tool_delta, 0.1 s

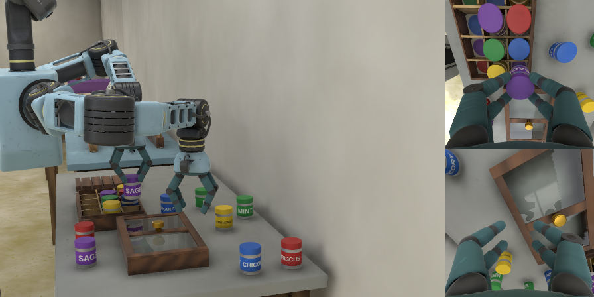R -76 394 1319, -1 100 1, -99 -1 15, 42, tips 19 -30 131, 19 29 131, -19 29 131, -19 -29 131. L -251 368 1510, 0 100 1, 96 0 27, 26, tips 19 21 130, 19 -21 131, -19 -20 130, -19 22 130. Base. Camera 502, 0 19 98, 100 1 0

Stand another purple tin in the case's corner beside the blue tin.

R548443500501501512500t500500500i500501500m500501500r500499500 L498499501500499500485t499493498i500513496m500511496r500488496 B500500500
